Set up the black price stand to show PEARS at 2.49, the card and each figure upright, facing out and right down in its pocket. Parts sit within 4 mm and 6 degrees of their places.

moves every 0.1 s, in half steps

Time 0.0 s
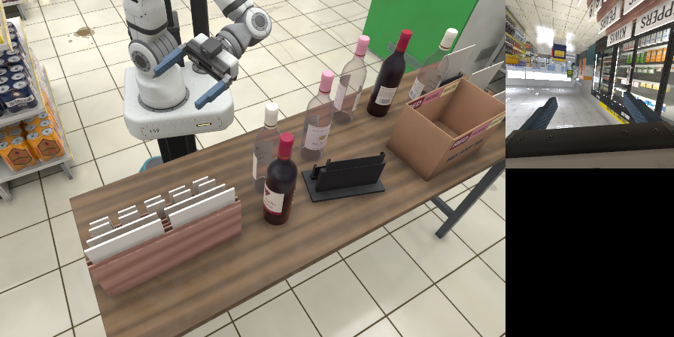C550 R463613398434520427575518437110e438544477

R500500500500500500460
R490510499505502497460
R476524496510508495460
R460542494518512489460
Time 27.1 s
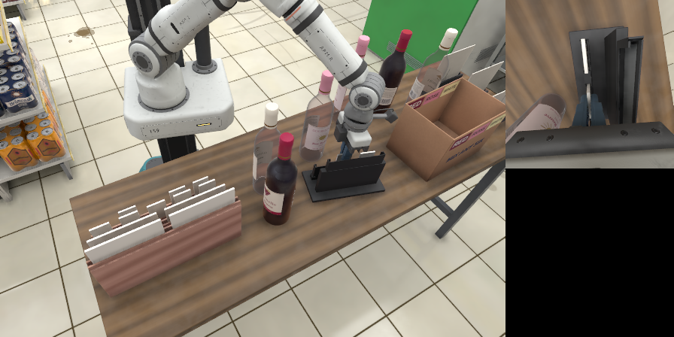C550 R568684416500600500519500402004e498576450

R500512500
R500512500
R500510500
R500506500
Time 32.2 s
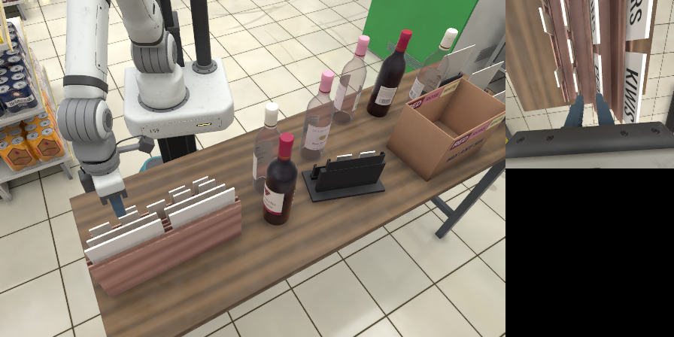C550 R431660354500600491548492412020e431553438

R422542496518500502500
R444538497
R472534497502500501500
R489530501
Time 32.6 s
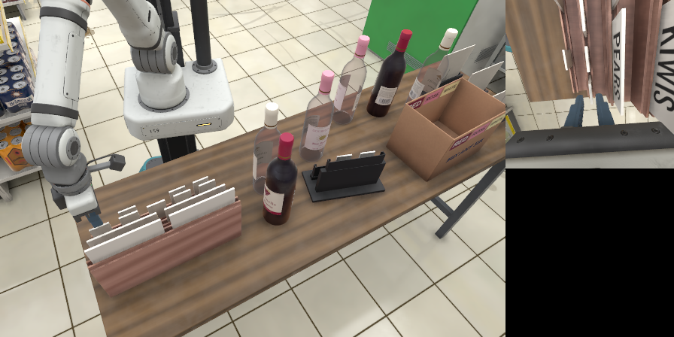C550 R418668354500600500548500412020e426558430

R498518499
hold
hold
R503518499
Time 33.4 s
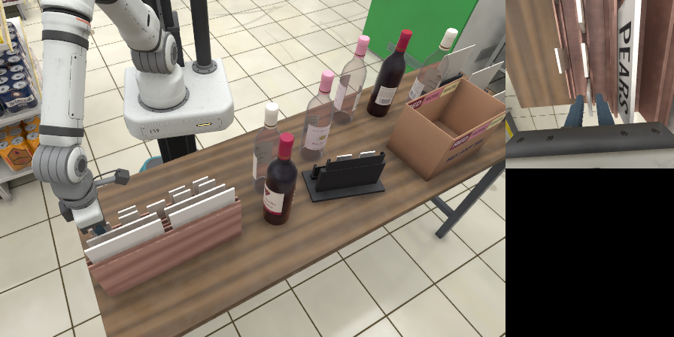C550 R418679353500600500548500412020e426561424

R500508500
hold
R499500502499500502480
R500500500
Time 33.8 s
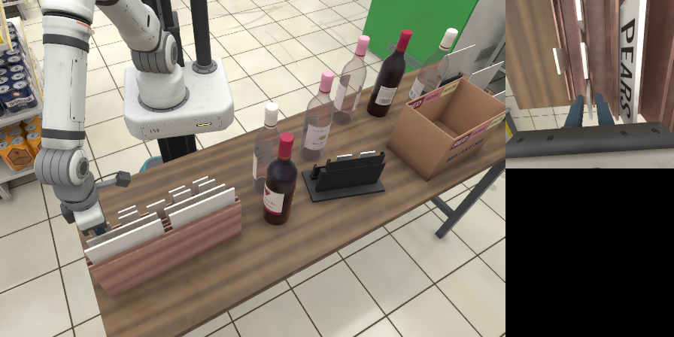C550 R418680353500600500548500412020e426562424

R500498500500500500500
R500498500
hold
hold
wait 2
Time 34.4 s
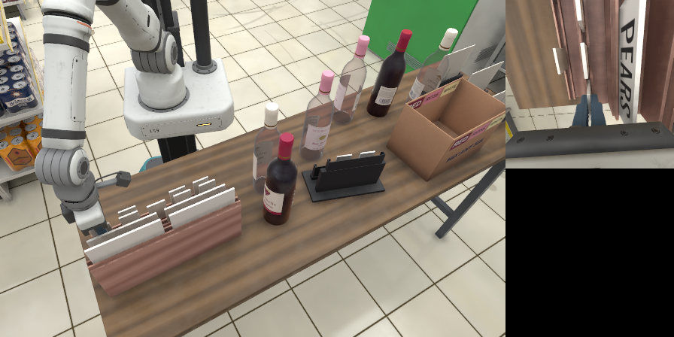C550 R418680353500600500548500412004e426562424

R500474500
R502446501498500499500
R507416504494500500500
R517402507487502502500
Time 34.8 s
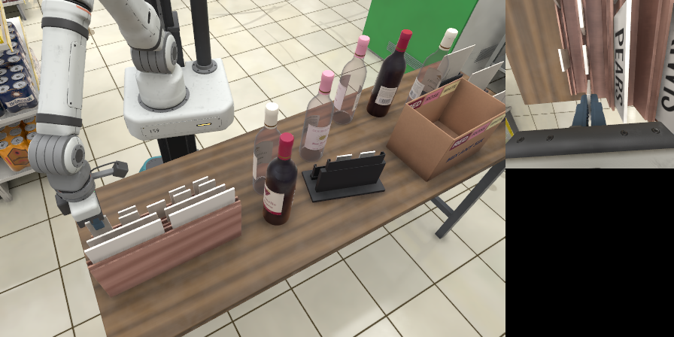C550 R419670353500600498548498412004e427558430

R532396512477502501500
R546400519468502500500
R559406525465502499500
R571414529465502497500
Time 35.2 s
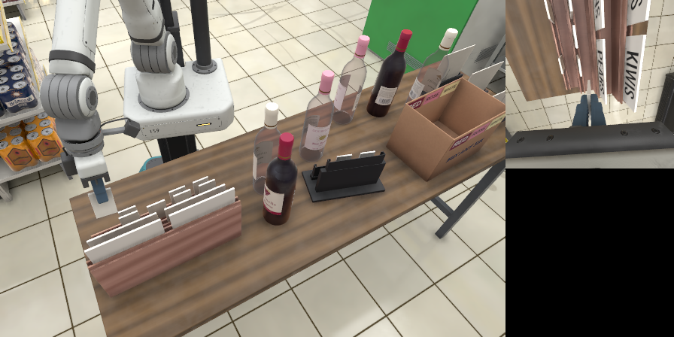C550 R428649357499597477546480414004e431548452

R578424533464502493500
R583430537464502488500
R586438540463502484500
R590442541466502481500
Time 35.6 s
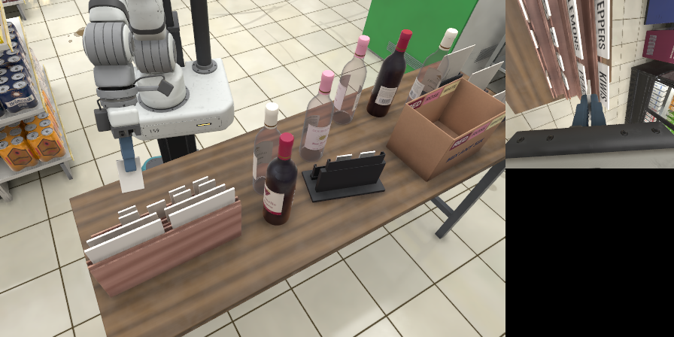C550 R445634365505588453543455421004e432544476

R592448542469500478500
R593450543472500474500
R597454546479498472500
R600458549488496471500
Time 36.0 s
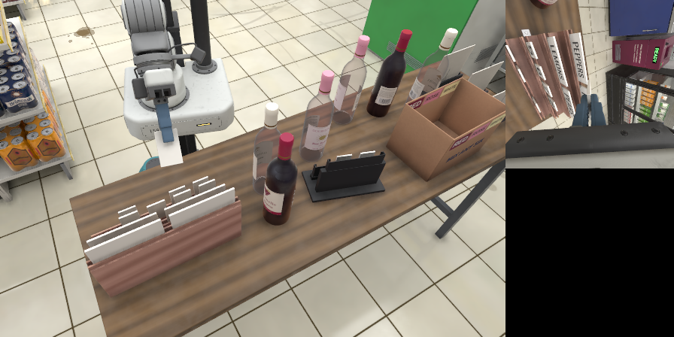C550 R464624374518575436533434432004e428545493

R601462551496496472500
R602464554504496474500
R602466556508496475500
R602468556512496475500
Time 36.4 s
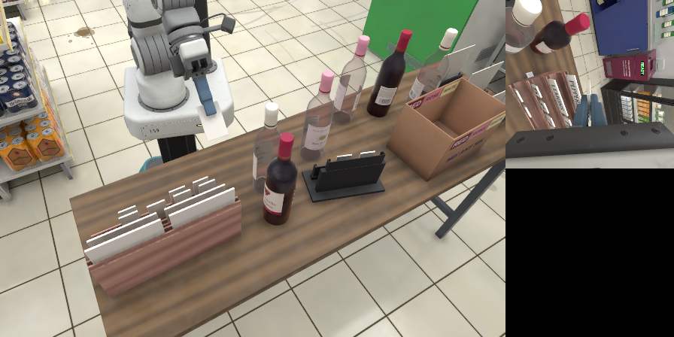C550 R485616385534570437521429433004e421546498

R604470556514496475500
R604474556516494478500
R607486553519494481500
R608500549523496486500
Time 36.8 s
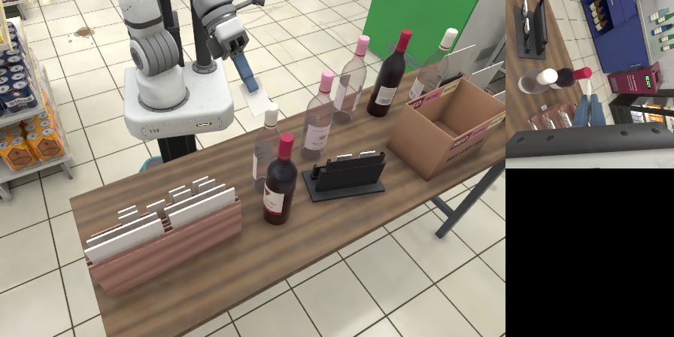C550 R506611397547570445512434426004e418546495

R608522543529498495500
R605538538532498504500
R600552534536500513500
R595562530536500520500
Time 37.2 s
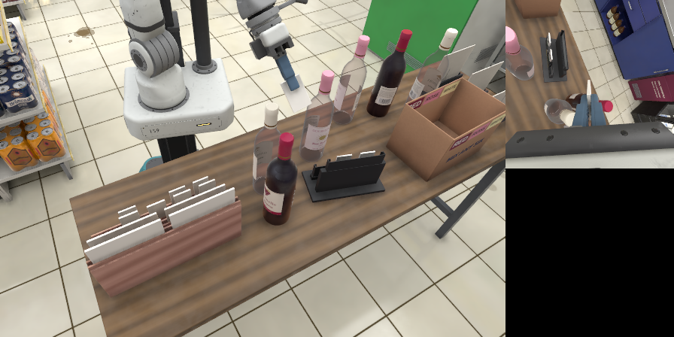C550 R527617405546581462513452413004e430544482

R589572524533502523500
R579580521530502524500
R572588519527504528500
R562592518524504529500
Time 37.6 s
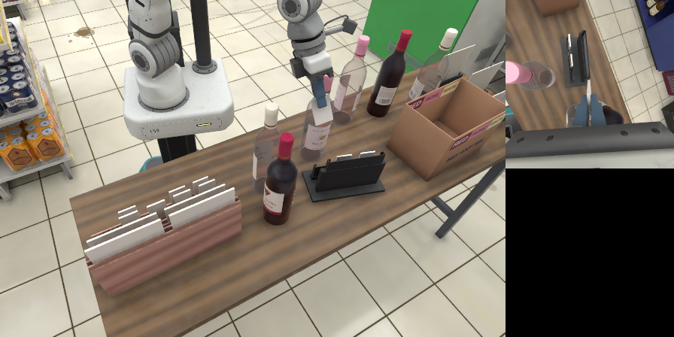C550 R544633410529594481518475405004e453547467

R550598514522502528500
R540604513521502528500
R529604509517502526500
R521600507513502525500
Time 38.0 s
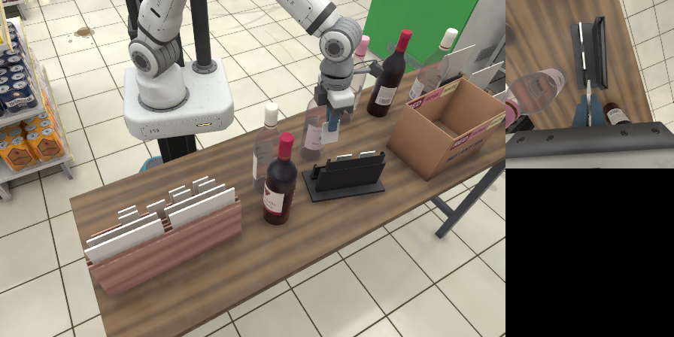C550 R553655413508600495520493402004e475557457

R511588506509502518500
R504574501506502508500
R500556500503500503500
R500542500
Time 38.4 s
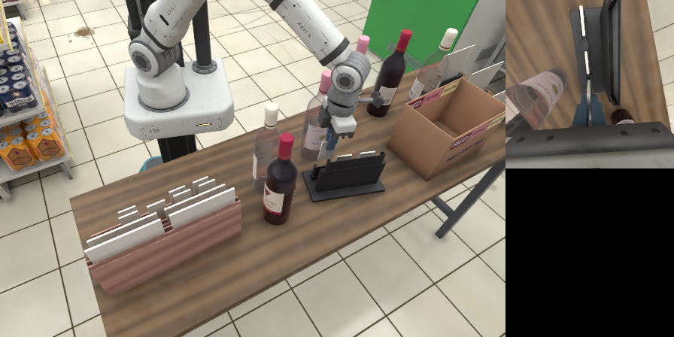C550 R555671413500600500519500402004e485565452

R500526500
hold
hold
hold
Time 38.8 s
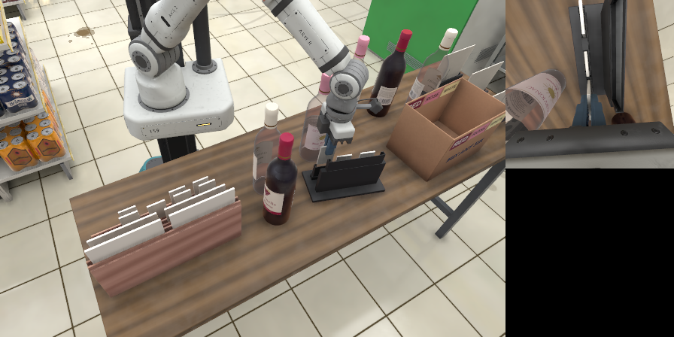C550 R555674413500600500519500402004e487566451

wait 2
R500502500
R500508500
R500512500
R498512499
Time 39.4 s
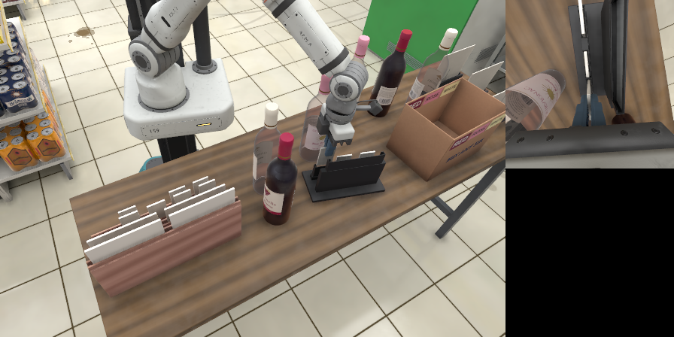C550 R555675413499600500519500402004e487566451

R497510501
R499510502
R500512500
R500512500
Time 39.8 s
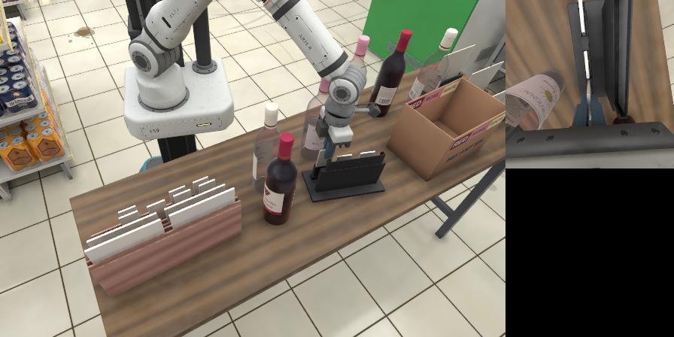C550 R555677413500600500519500402004e488567450

R500510500
R500510500
R500512500
R500512500
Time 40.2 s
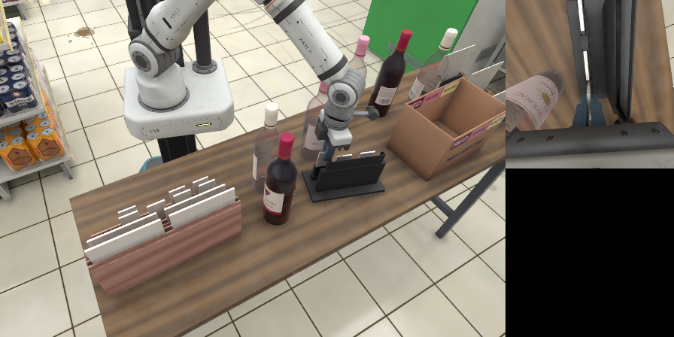C550 R555680413499600500519500402004e489568450

R500512500
R500512500
R500512500
R500510500
